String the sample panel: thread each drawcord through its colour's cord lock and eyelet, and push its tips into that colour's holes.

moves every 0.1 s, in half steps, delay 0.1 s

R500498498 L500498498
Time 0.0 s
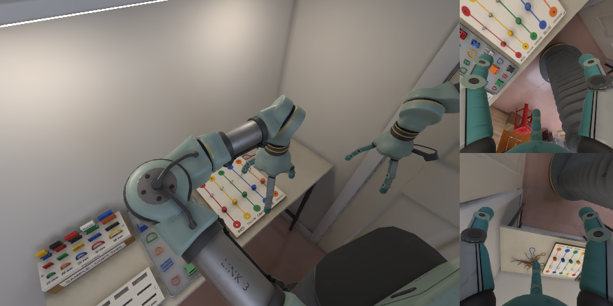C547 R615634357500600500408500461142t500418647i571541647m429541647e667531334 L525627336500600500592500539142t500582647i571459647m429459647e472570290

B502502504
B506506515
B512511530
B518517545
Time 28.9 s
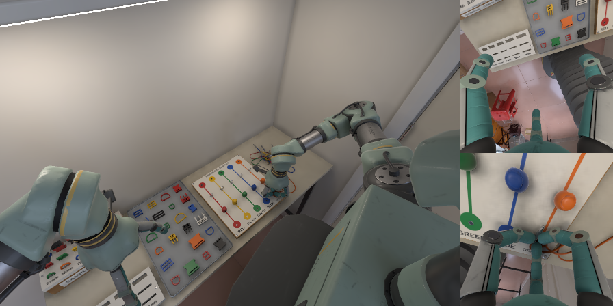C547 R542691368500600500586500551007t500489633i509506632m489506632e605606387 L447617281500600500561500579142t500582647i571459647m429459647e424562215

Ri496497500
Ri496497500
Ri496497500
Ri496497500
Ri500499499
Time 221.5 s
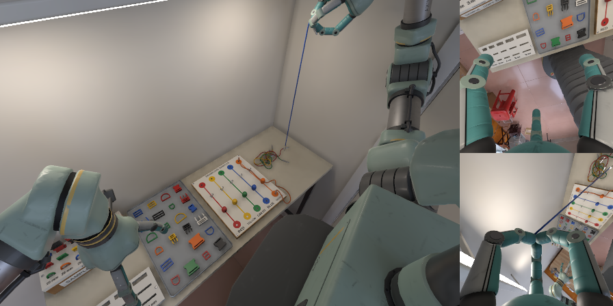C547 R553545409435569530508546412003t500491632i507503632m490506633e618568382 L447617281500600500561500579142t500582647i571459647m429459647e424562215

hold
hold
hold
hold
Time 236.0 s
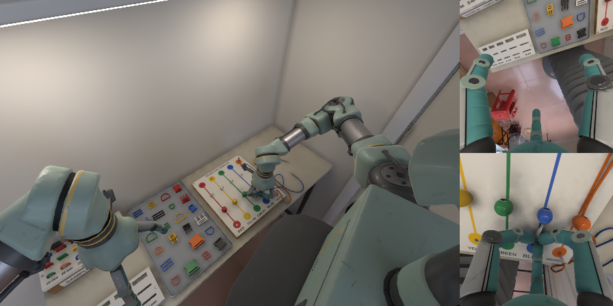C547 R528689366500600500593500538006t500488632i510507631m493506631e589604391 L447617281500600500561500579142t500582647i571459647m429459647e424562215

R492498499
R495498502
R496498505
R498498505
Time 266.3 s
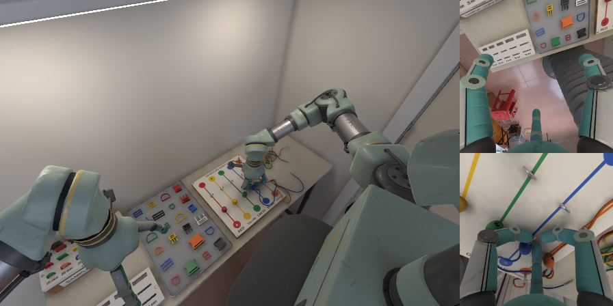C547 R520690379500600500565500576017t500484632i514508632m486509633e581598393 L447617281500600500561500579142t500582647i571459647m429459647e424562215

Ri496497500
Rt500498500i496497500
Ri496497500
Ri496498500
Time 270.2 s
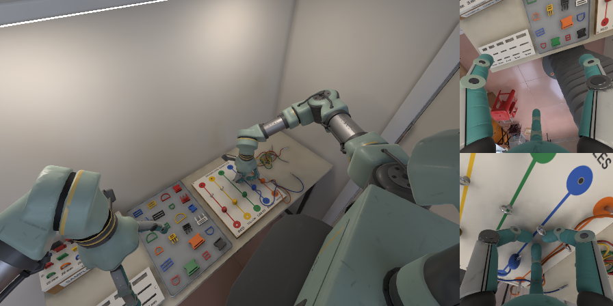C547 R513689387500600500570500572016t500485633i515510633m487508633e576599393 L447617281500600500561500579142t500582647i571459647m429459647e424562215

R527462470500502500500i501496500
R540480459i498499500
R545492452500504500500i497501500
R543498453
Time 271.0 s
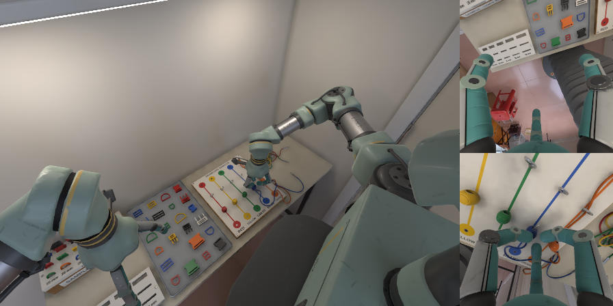C547 R523683376500600500572500570015t500485633i514508633m487508633e585596393 L447617281500600500561500579142t500582647i571459647m429459647e424562215

hold
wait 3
R516498483500506500500
R529502469500510500500
R534512467500512500500
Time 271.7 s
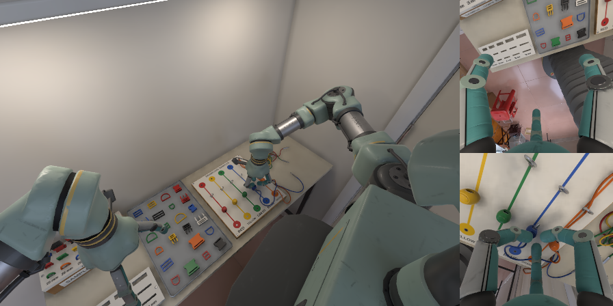C547 R524683376500600500572500569015t500485633i513508633m487508633e586596393 L447617281500600500561500579142t500582647i571459647m429459647e424562215

R524524476500508500500
R514530489
R503528499
R496518509
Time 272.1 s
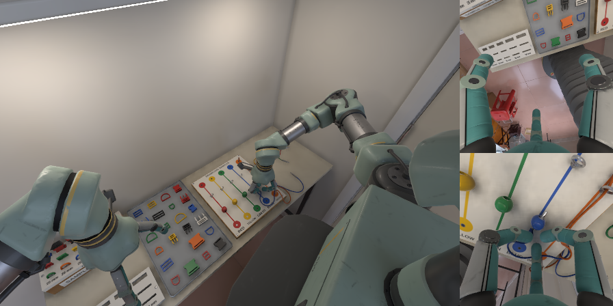C547 R528687371500600500576500565015t500485633i513508633m487508633e589598392 L447617281500600500561500579142t500582647i571459647m429459647e424562215

R494504513
R499488508
R502472501
R497462501500498500500
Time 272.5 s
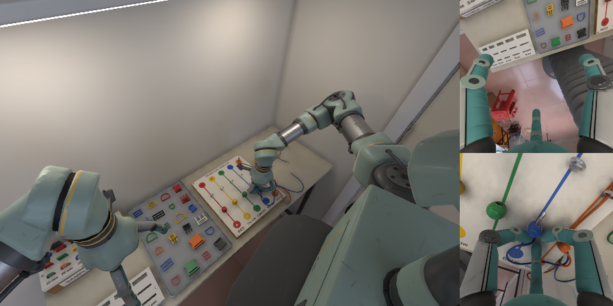C547 R528689373500600500576500565015t500485632i513508633m487508633e588599392 L447617281500600500561500579142t500582647i571459647m429459647e424562215

R486460507500494500500
R476472514500490500500
R473486516500488500500
R481496513
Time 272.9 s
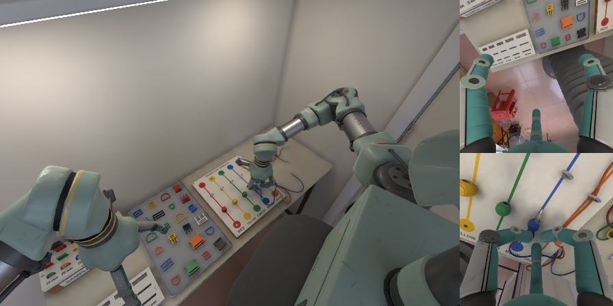C547 R526683374500600500574500567015t500485633i513508633m487508633e588596392 L447617281500600500561500579142t500582647i571459647m429459647e424562215

R491498505
hold
hold
hold
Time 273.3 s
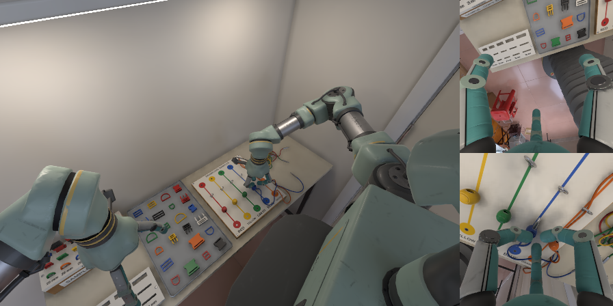C547 R523683376500600500572500570015t500485633i513508633m487508633e586596393 L447617281500600500561500579142t500582647i571459647m429459647e424562215

hold
hold
R490514508500484500500t500499500i501501500m499501500
R479528517500470500500
R479534517501470498500
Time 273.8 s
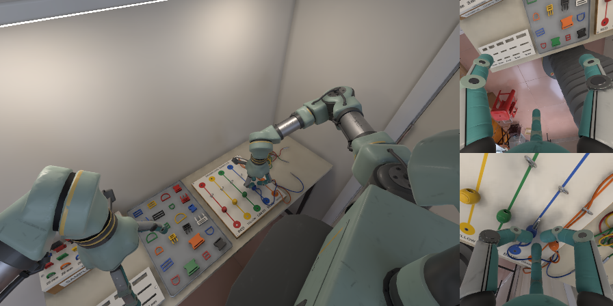C547 R523684376500600500570500571015t500485633i514508633m487508633e585596393 L447617281500600500561500579142t500582647i571459647m429459647e424562215

R490530508501482498500
R497518501
R501506498t500499500
hold
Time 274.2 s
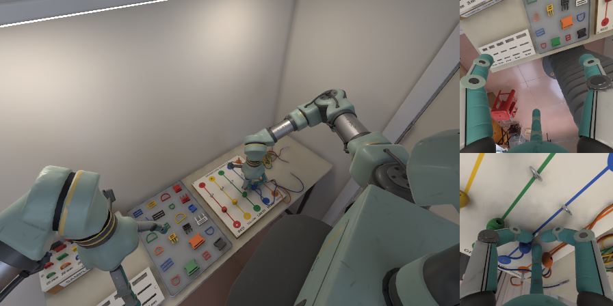C547 R520690379501600500560500580017t500484632i514508633m486509633e581598393 L447617281500600500561500579142t500582647i571459647m429459647e424562215

Rm499499500
hold
Rt500504500i496498500
Rt500505500i496497500m500499500
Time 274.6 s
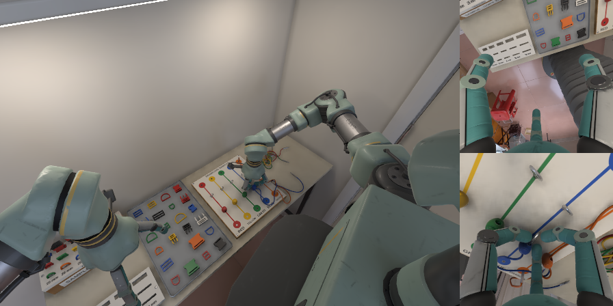C547 R520690379501600500560500580018t500483632i514508633m486509633e581598393 L447617281500600500561500579142t500582647i571459647m429459647e424562215

Ri495497500
Rt500499500i499499500
Rt500501498i497498497m503497497
Rt500504497i495497496m506495496
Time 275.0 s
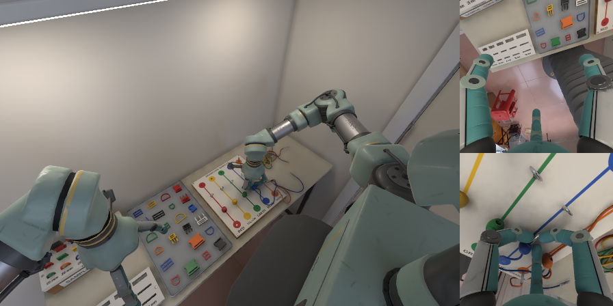C547 R520690379501600500560500580014t500486633i511507633m486509633e581598393 L447617281500600500561500579142t500582647i571459647m429459647e424562215

Rt500506496i494496495m507495495
hold
R498498499i496496497m504496498
R489498510502506501500t500505498e482496501
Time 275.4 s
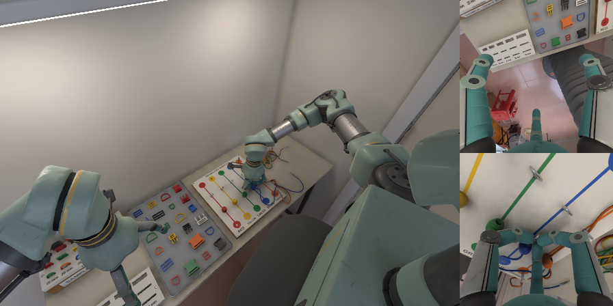C547 R520690379501600500560500580005t500488631i507506630m492506629e581598393 L447617281500600500561500579142t500582647i571459647m429459647e424562215

R479498523502512501500
R470498533501516503500i497496498m502498499
R469498534499516502500t500503499i499497499m500499500
R476502524500514500500t500502499
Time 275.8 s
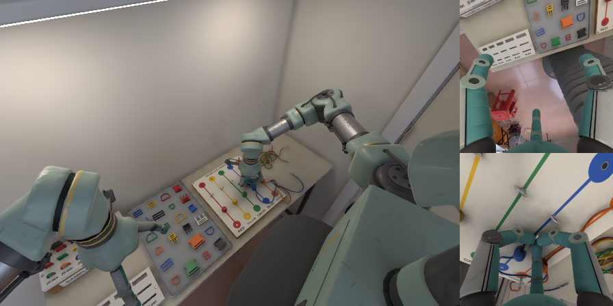C547 R516690383500600500565500576004t500489631i506506631m492506630e578598393 L447617281500600500561500579142t500582647i571459647m429459647e424562215

R485504515500510500500m501498499
R494504504t500503499i497497497m502497498
R497500501
hold
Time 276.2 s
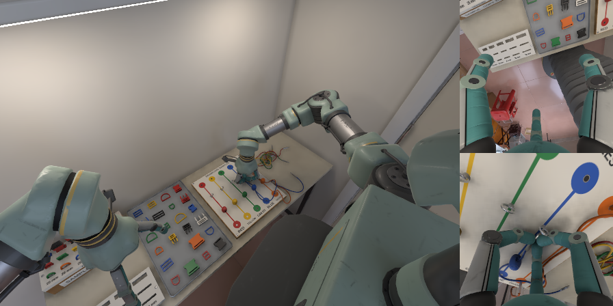C547 R513691386500600500570500572004t500489631i506506631m492506630e576599393 L447617281500600500561500579142t500582647i571459647m429459647e424562215

hold
hold
Rt500502500i499497499m502498499
Rt500501500i500499500m501499500
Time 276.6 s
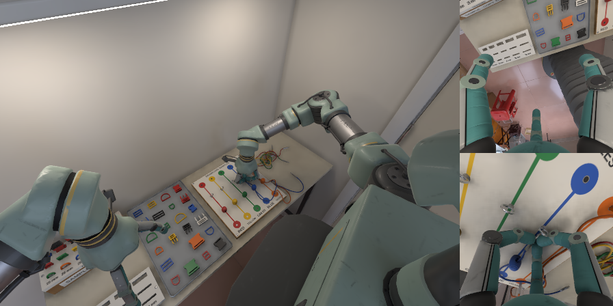C547 R513691386500600500570500572004t500489631i506506631m492506630e576599393 L447617281500600500561500579142t500582647i571459647m429459647e424562215

Rt500499500i501500500m499500500
Rt500497500i502501500m498501500
Rt500496500i503502500m497502500
Ri503501500m498501500
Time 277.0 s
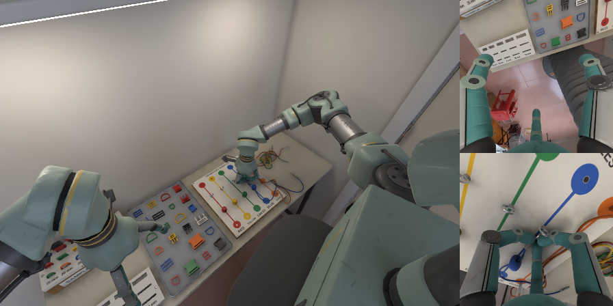C547 R513691386500600500569500572007t500488632i506507631m491507631e576599393 L447617281500600500561500579142t500582647i571459647m429459647e424562215

Ri503501500
hold
R501494498i502500500
R501482498i502499500
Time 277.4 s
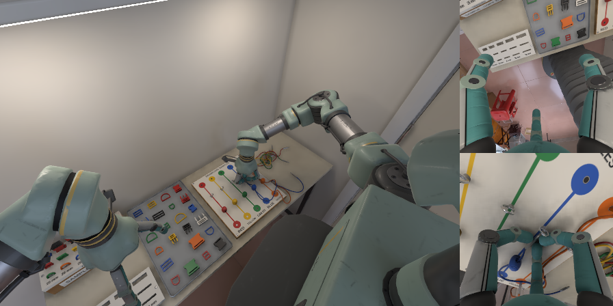C547 R513691386500600500569500572011t500485632i508509631m489507631e576599393 L447617281500600500561500579142t500582647i571459647m429459647e424562215

R504470495
R515466487500504500500
R528472477500506500500i502500500
R534482474500508500500i503500501m498500501
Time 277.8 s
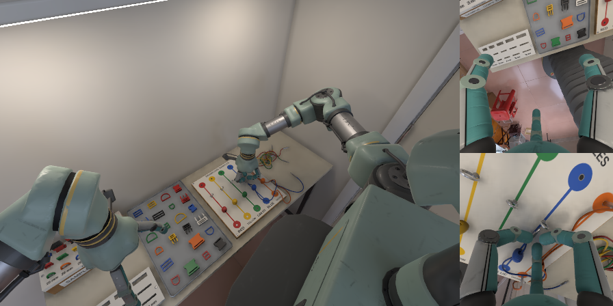C547 R514687385500600500570500571011t500485632i510508631m489507631e577597393 L447617281500600500561500579142t500582647i571459647m429459647e424562215

R530488476500508500500t500499500
R518492484t500499501
R508496493i501500501m498501501
Ri501500501
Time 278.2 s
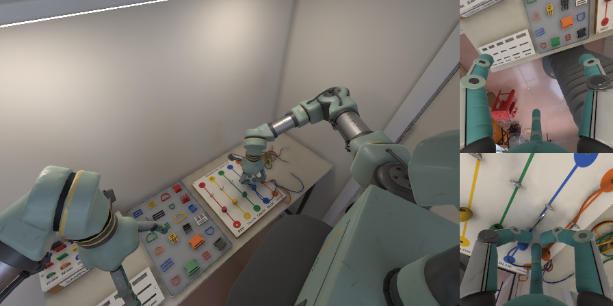C547 R519685382499600500573500568014t500484632i513508632m487507632e582596393 L447617281500600500561500579142t500582647i571459647m429459647e424562215

hold
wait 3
R491512500501504498500
R480526504501508498500
R481532503
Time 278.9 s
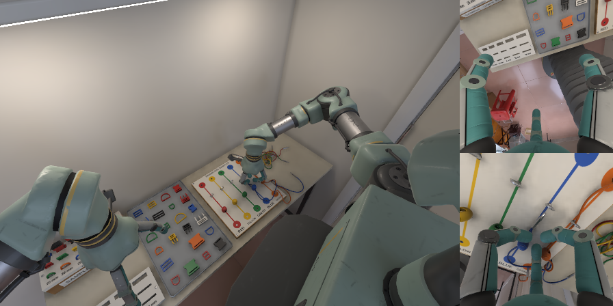C547 R519686382500600500574500568016t500484633i513508632m486508632e582596393 L447617281500600500561500579142t500582647i571459647m429459647e424562215

R488526501
R498514499
hold
hold
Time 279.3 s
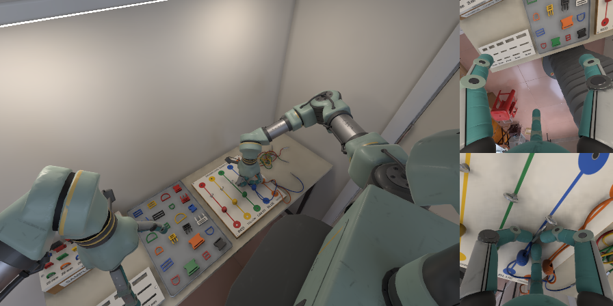C547 R516691383501600500576500566016t500484632i513508632m486508632e578600393 L447617281500600500561500579142t500582647i571459647m429459647e424562215

hold
Ri501500500
Rt500504500i497498500m503498500
Rt500505500i496498500m504498500
hold
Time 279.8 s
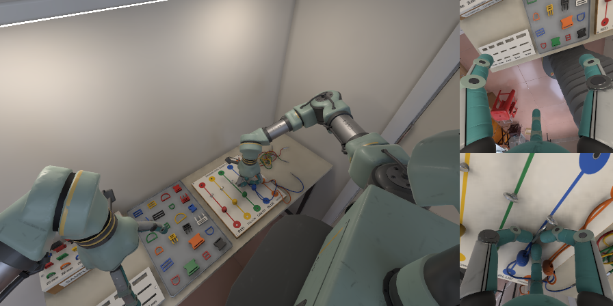C547 R516691382500600500575500566015t500485632i513508632m487508632e578600393 L447617281500600500561500579142t500582647i571459647m429459647e424562215

Rt500504500i496498500m504498500
Rt500499500i496497500m504497500
Ri496497500m504497500
Ri496497500m499500500
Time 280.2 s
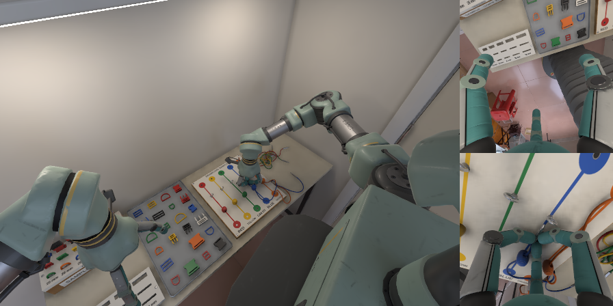C547 R516691382500600500575500566006t500489633i509506633m491506633e578600393 L447617281500600500561500579142t500582647i571459647m429459647e424562215

Ri496497500
Ri496497500
Ri496497500
Ri496496500
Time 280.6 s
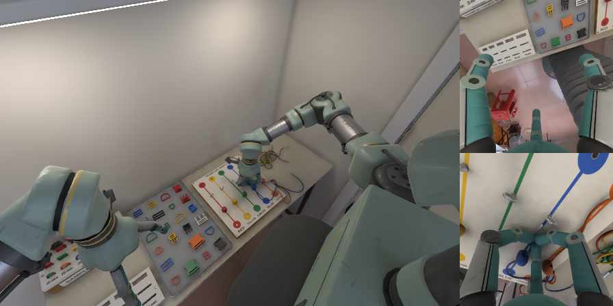C547 R516691383500600500576500566005t500487633i504504633m490506633e578600393 L447617281500600500561500579142t500582647i571459647m429459647e424562215

Ri498497500m501500500
Rt500503499i498497497m504498498
Rt500504497i496496495m506497496
Rt500504498
Rt500504498
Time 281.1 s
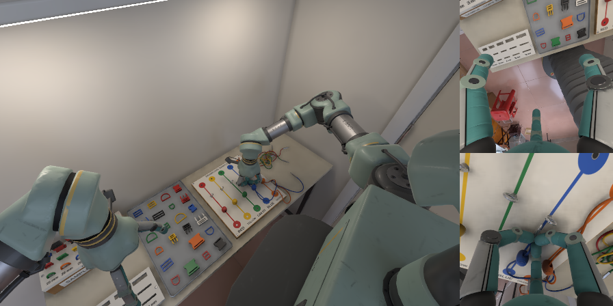C547 R516691383500600500575500566003t500487632i504504633m491505632e578600393 L447617281500600500561500579142t500582647i571459647m429459647e424562215

hold
R501496498
R501492498
R501488498
R501486498502502501500
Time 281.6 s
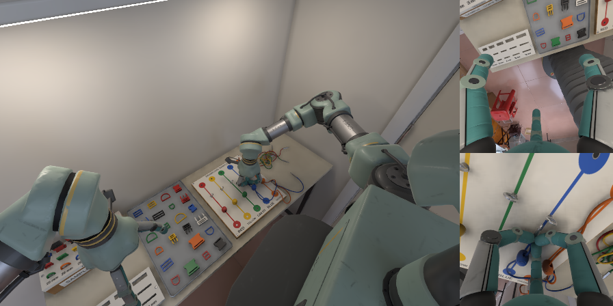C547 R516691383501600500575500566003t500487632i504504633m491505632e578600393 L447617281500600500561500579142t500582647i571459647m429459647e424562215

R501486498502506501500
R503488499500510500500
hold
hold
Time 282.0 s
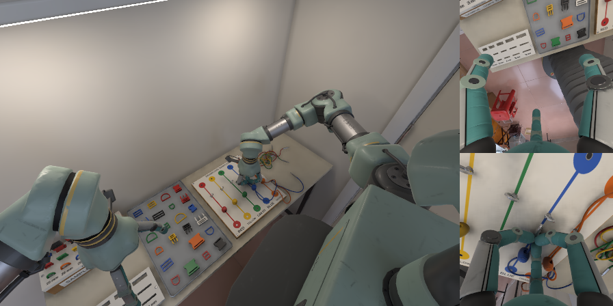C547 R516689383500600501577499563003t500487632i504504633m491505632e579599393 L447617281500600500561500579142t500582647i571459647m429459647e424562215

R501496498500502500500
hold
hold
R501498498
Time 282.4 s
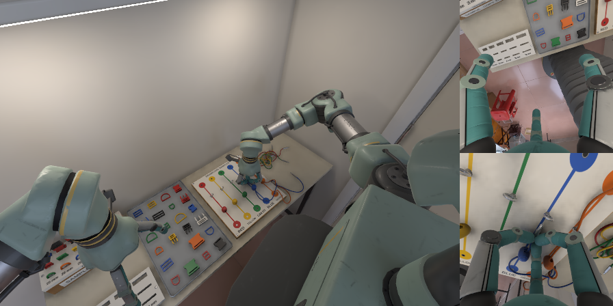C547 R516688383500600500579500562003t500487632i504504633m491505632e579599393 L447617281500600500561500579142t500582647i571459647m429459647e424562215

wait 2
R501498498500510500500
R498500499500520500500
R495500502502520501500
R492500507502512501500
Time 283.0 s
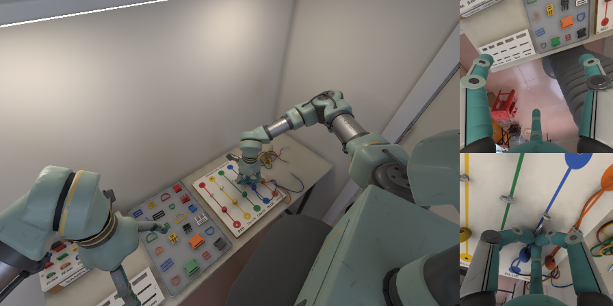C547 R516689383501600500583500556003t500487632i504504633m491505632e579599393 L447617281500600500561500579142t500582647i571459647m429459647e424562215

R491498511
R491496511
R491496509
R493496506
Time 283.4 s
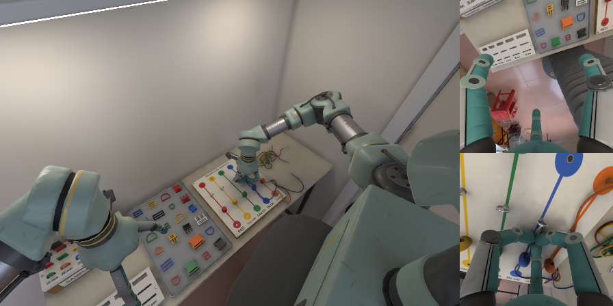C547 R514689385500600500585499553003t500487632i504504633m491505632e578600393 L447617281500600500561500579142t500582647i571459647m429459647e424562215

R495496506
R495496506
R494496508
R492496507
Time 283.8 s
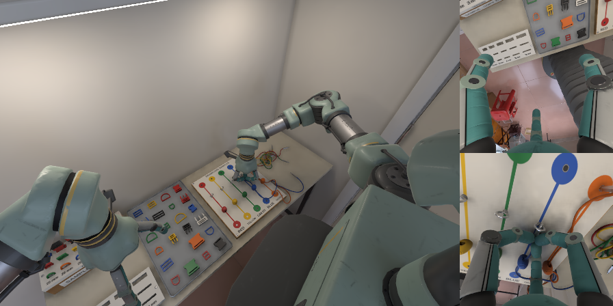C547 R513689387500600501585499553003t500487632i504504633m491505632e577599393 L447617281500600500561500579142t500582647i571459647m429459647e424562215

R495496506
hold
hold
hold
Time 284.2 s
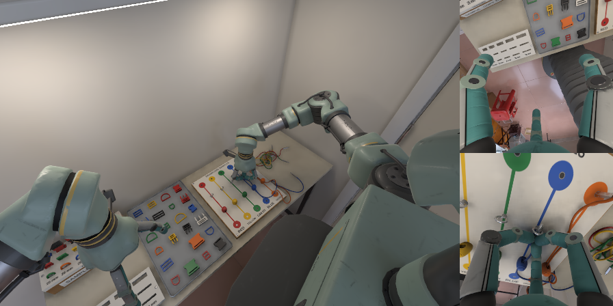C547 R512689388500600501585500553003t500487632i504504633m491505632e576599393 L447617281500600500561500579142t500582647i571459647m429459647e424562215

Ri497496497m503498498
Rt500501499i502499498m500500499
Rt500498500i507503499m497502500
Ri509504500m496502501
Rt500497501i509504501m496502501
